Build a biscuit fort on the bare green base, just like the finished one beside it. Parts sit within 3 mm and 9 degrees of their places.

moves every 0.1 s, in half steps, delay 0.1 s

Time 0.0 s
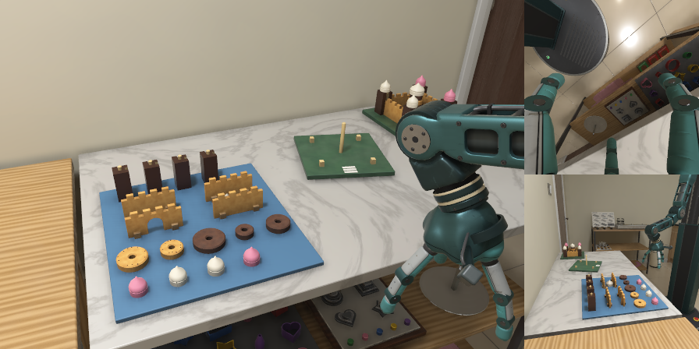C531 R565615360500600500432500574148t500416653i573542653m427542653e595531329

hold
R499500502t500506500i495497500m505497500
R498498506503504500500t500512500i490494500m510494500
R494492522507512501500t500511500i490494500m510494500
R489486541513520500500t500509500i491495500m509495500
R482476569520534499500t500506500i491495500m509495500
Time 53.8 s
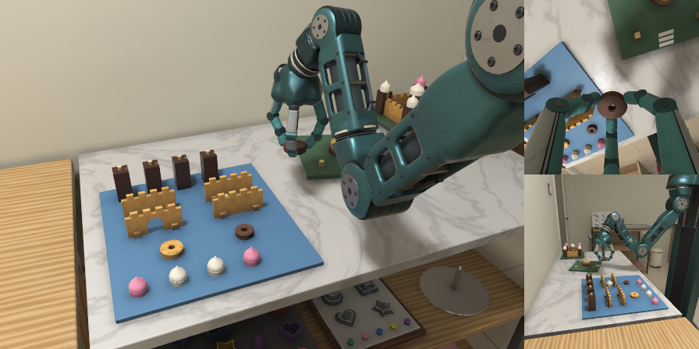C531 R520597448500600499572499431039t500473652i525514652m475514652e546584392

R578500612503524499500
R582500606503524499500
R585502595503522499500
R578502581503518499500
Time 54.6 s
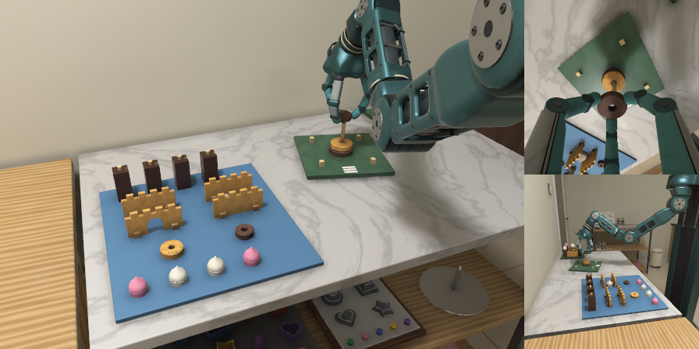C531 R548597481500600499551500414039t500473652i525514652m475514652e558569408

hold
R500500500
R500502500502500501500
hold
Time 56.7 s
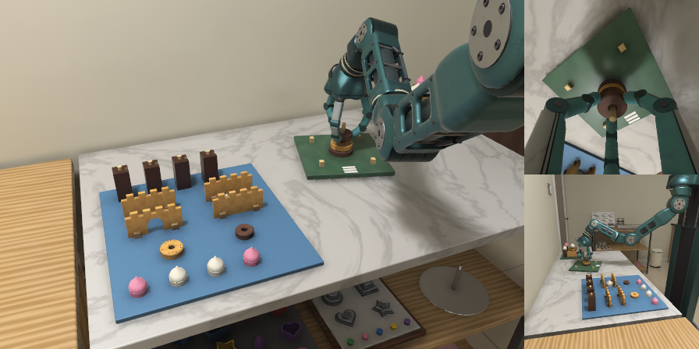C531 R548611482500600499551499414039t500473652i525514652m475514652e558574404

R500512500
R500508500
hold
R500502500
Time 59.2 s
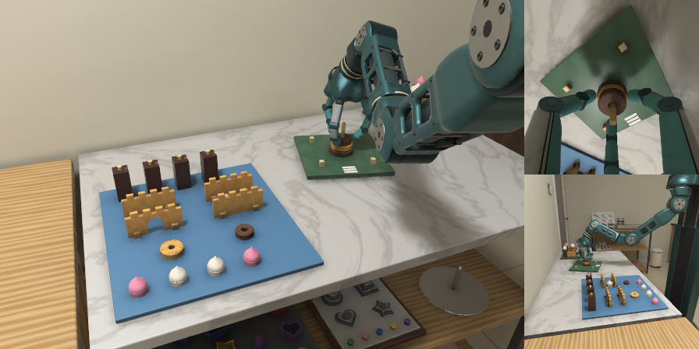C531 R548608482500600499551499414054t500465652i531518652m470518652e558573405

R498438499
R489450495497498501500
R474468492497494501500
R449486482500488500500
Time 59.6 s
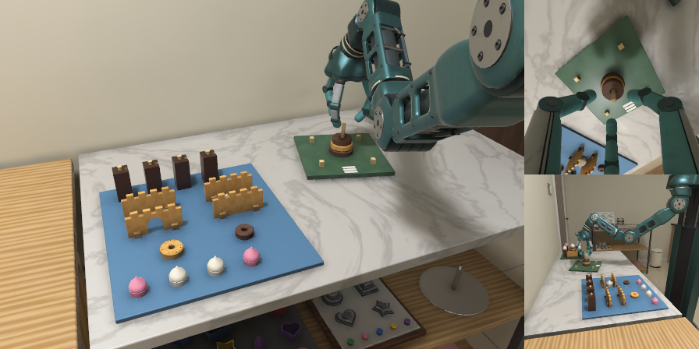C531 R546598481500600499552499415054t500465652i531518652m470518652e557569407

R420494471500482500500
R395498454500476500500
R379500443500472500500
R374500432500468500500
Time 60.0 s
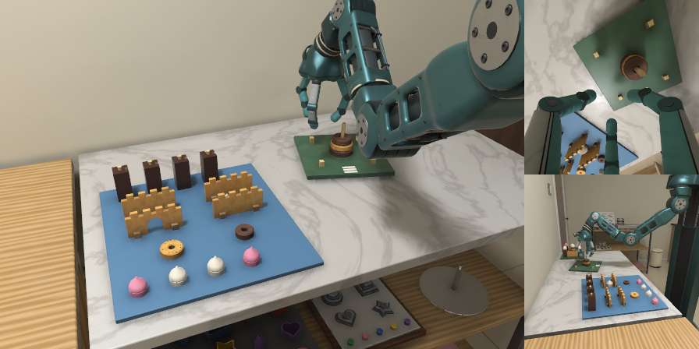C531 R527597473500600499565499424054t500465652i531518652m470518652e548573404

R376500426499468502500
R383500419499468502500
R388500413499468502500
R394498410500468500500
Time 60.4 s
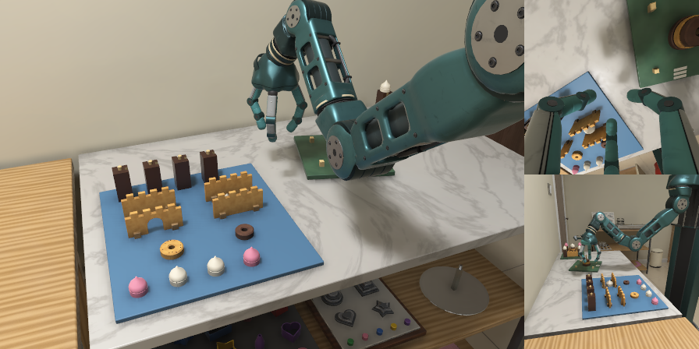C531 R502597456500600499580500441054t500465652i531518652m470518652e536578396

R401498405500468500500
R409500400499468502500
R415500398499468502500
R423500393497468501500
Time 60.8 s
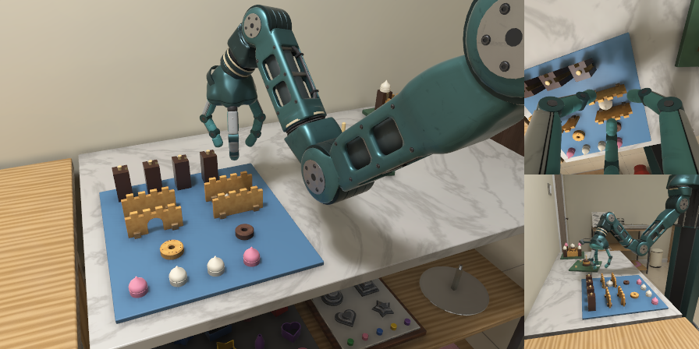C531 R483597436500600500592500460054t500465652i531518652m470518652e527582387

R427500391499468502500
R436502388499468502500
R443508385500468500500
R453522389498470499500
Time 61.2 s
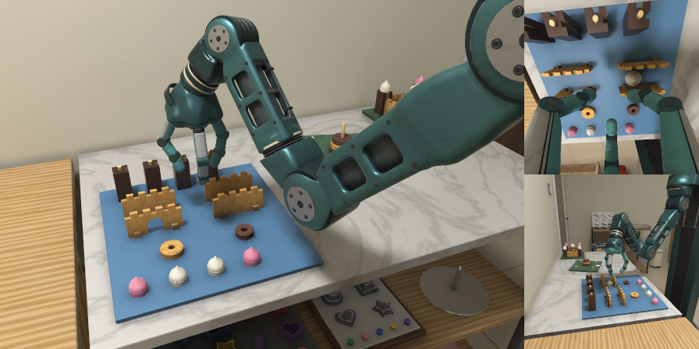C531 R469598413500600500598500482054t500465652i531518652m470518652e521585376

R461540398498472499500
R472552415499476502500
R481556436499482502500
R490546459499488502500
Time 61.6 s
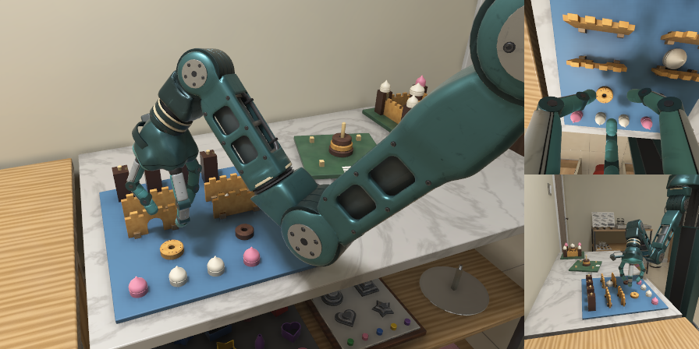C531 R463607395500600500600500500054t500465652i531518652m470518652e522591365

R495530479
R497514493
R500506500
hold
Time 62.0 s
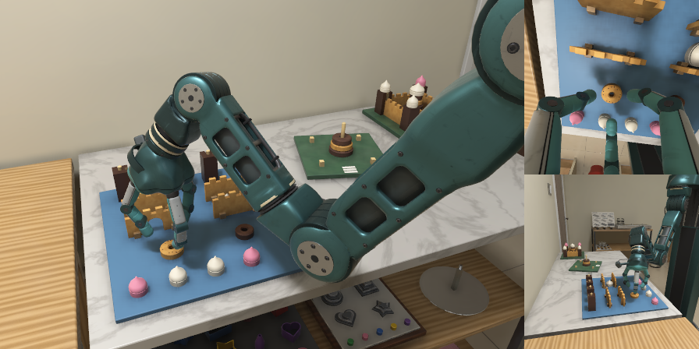C531 R462611393500600500600500502054t500465652i531518652m470518652e524593363

hold
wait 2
R499504502t500501500i499500500m501499500
R499510502501500498500t500504499i495497499m506497499
R499520502t500502500i499499500m502499500
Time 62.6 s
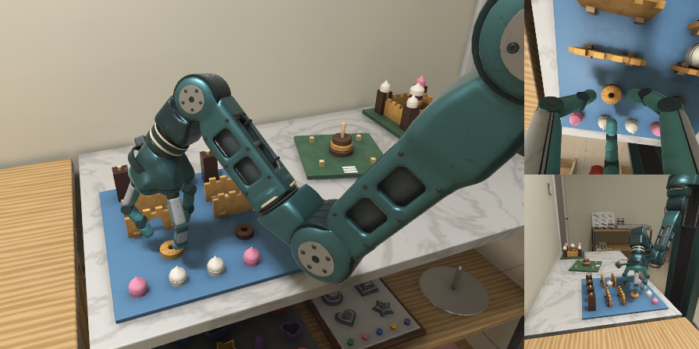C531 R462612393500600500600500502051t500466652i529517652m471517652e524593363

R500528500t500502500i498499500m502499500
R500530500t500505499i494497498m506497498
R500524500t500500501i500500501m499500500
R500520500t500499501
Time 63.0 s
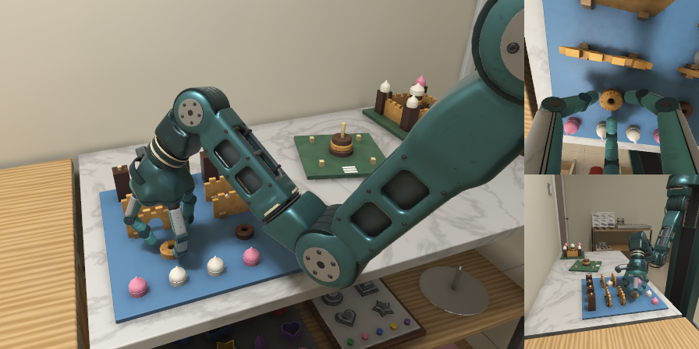C531 R462618393500600500600500502042t500470652i525515651m475514651e526594361

R500516500
R500512500t500499500
R500508500
hold
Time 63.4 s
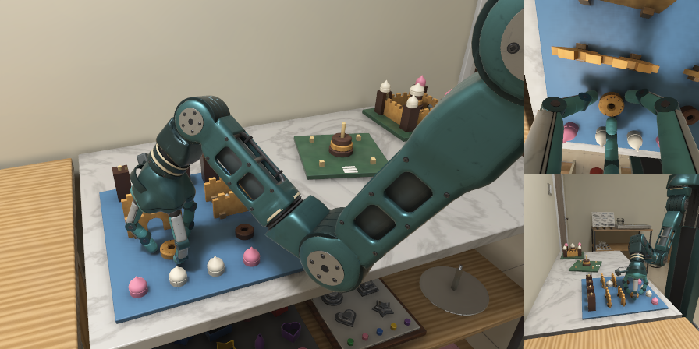C531 R462620393500600500600500502048t500468653i528516653m472516652e527595361

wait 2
Rt500506500i495497500m504498501
hold
Rt500506500i495497500m504498500
Rt500506500i495497500m505497500
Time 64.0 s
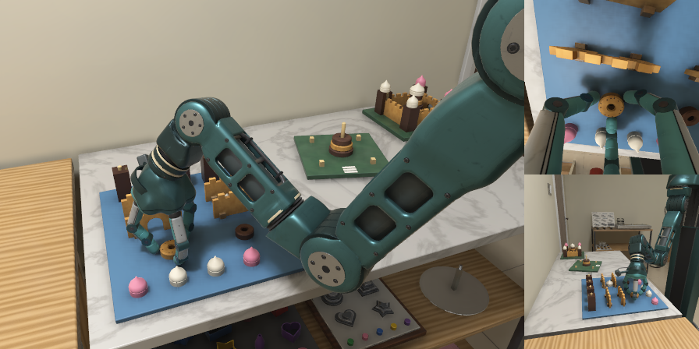C531 R462621393500600500600500502039t500473653i524514653m475515653e527595361

Rt500506500i495497500m505497500
Rt500502499i497498499m502499499
Rt500504498i493496497m507496497
Rt500508496i489494494m511494495
R500498500t500509496i488493494m512493495
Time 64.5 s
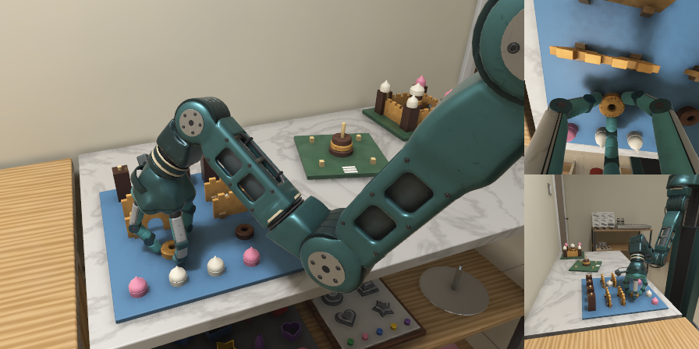C531 R462620393500600500600500502035t500475653i522513653m476514653e527595361

R500494500
R500478500
R501460503
R502438511500502500500
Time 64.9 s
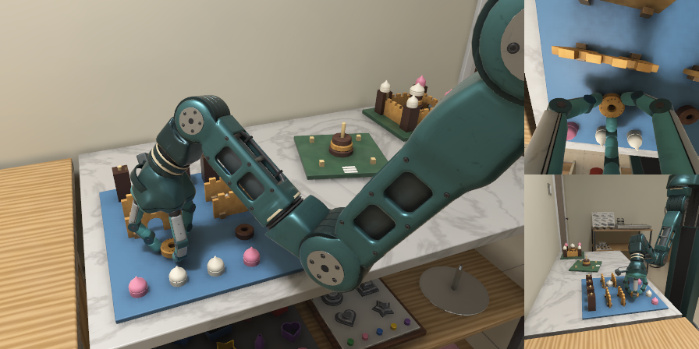C531 R462618393500600500600500502033t500476652i521512652m477513653e526594362

R507424525500506500500
R514420546500512500500
R522428571500518500500
R531446589498524499500
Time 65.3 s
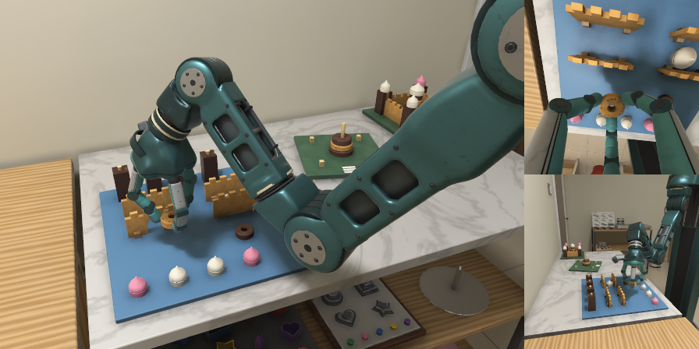C531 R464603400500600500600500496033t500476652i521512652m477513653e520588370

R540468603498526499500
R551486609500528500500
R557496610501528498500
R564500608501528498500
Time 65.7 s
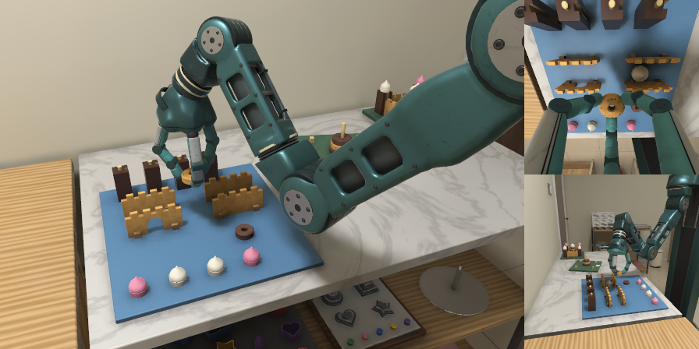C531 R473597421500600499597500478033t500476652i521512652m477513653e523583382

R570500607502528501500
R578500602502528501500
R584500600503530499500
R589500596501530498500
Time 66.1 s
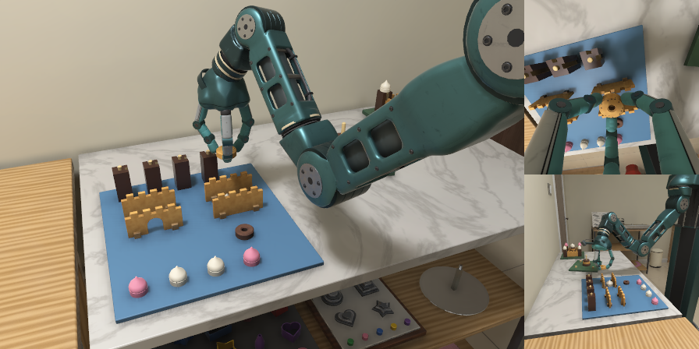C531 R488597442500600499591500459033t500476652i521512652m477513653e531580391

R596500593501528498500
R604500589500528500500
R608500582502528501500
R613500576503528499500
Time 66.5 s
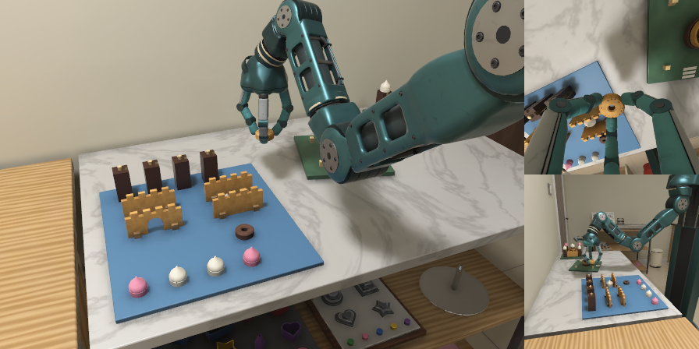C531 R508597461500600499581499441033t500476652i521512652m477513653e541576400

R619498570501528498500
R621500564501528498500
R618500558500526500500
R605500546500522500500
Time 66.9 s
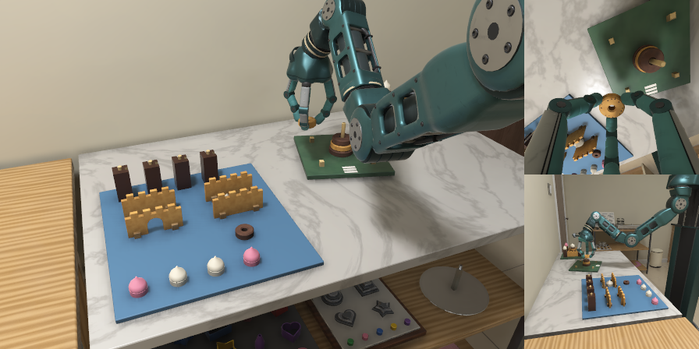C531 R532597475500600499567499426033t500476652i521512652m477513653e552571406

R585498532501518498500
R555500519501512498500
R529500510503508499500
R512502504
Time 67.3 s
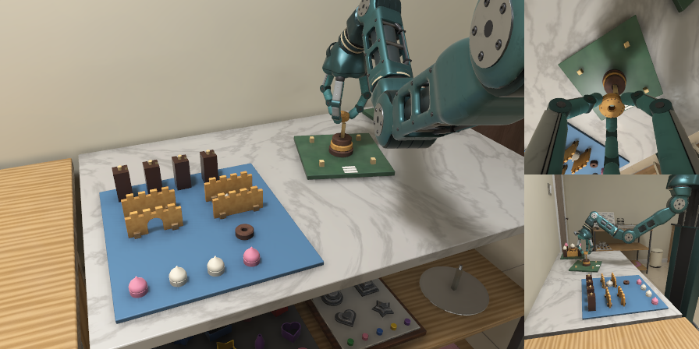C531 R548597481500600499558499419033t500476652i521512652m477513653e559568408

R503502499
R500500500
hold
hold
hold
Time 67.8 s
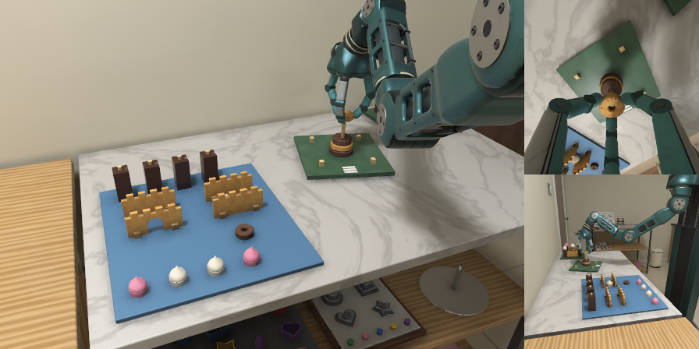C531 R549597482500600500557500418033t500476652i521512652m477513653e559569408

R500502500
R499504502
R499510502i490494496m512492495
R499516502498500499500
R500520500
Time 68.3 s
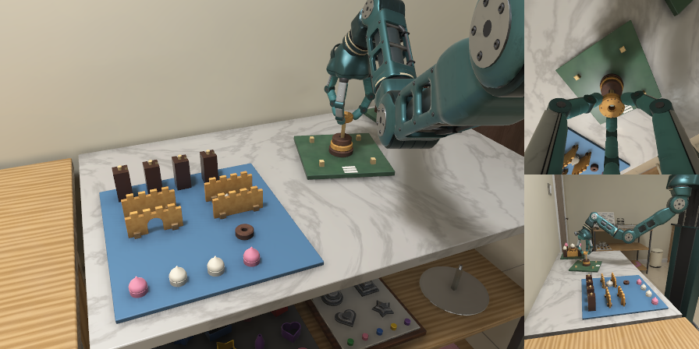C531 R549599482500600500557500418033t500476652i521512652m477513653e559569408

R500520500
R500522500
R500524500
R500526500
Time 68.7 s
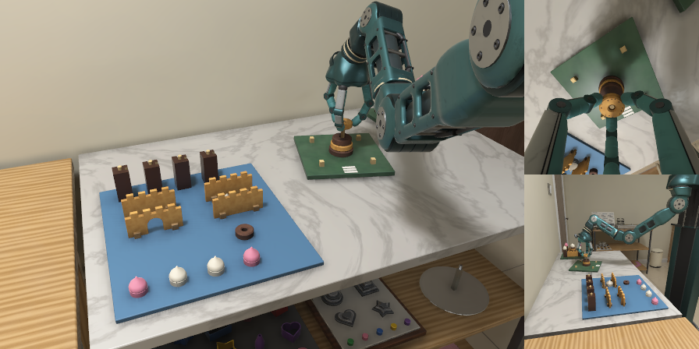C531 R549603482500600499557499418033t500476652i521512652m477513653e559570407

R500524500
R500520500
R500516500
R500512500m511493494
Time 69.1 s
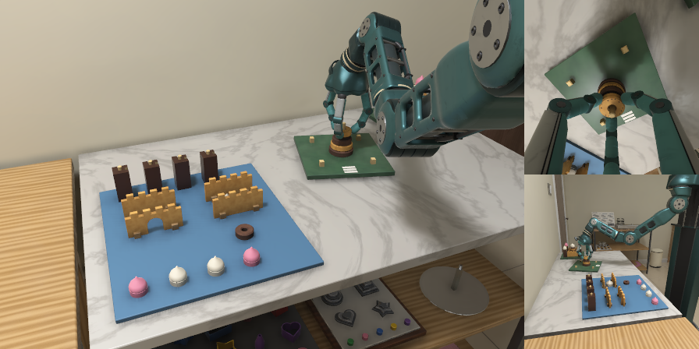C531 R549608482500600499558499418033t500476652i522512652m477513653e559572406

R500508500
hold
hold
Rt500506498i492495497m508494497
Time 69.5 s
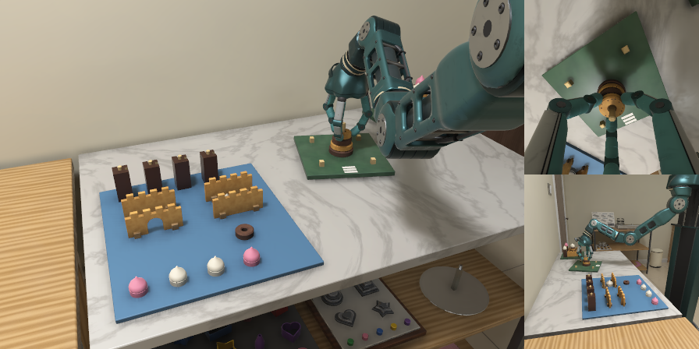C531 R549609482500600499557499418033t500476652i522512652m477513652e559572405

Rt500502499i497498499m503498499
Rt500499500i501500500m499500500
Rt500499500i501501500m499501500
Rt500498500i502501500m499501500
Rt500498500i502501500m498501500
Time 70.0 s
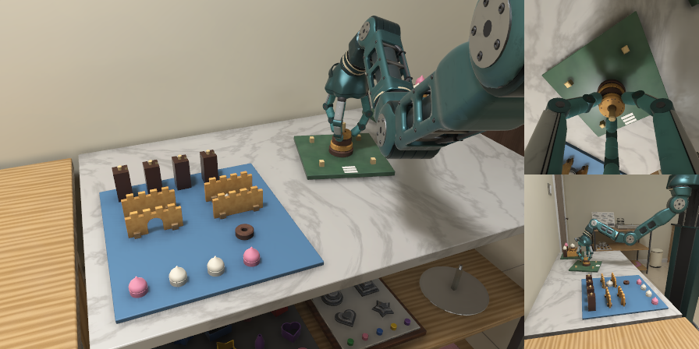C531 R549609482500600499557499418037t500474652i523513653m476514652e559572405

Rt500495500i505503500m496502500
Rt500495500
Rm498501500
hold
